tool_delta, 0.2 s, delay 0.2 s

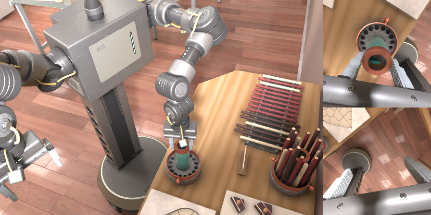R -359 564 324, 0 100 0, -70 0 -71, 110. L -8 836 585, 0 100 0, -99 0 16, 57. Base. Camera 1813, -7 73 68, 100 10 0

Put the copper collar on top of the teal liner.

R502500501500500500500 L500500516500499500490 B500500500
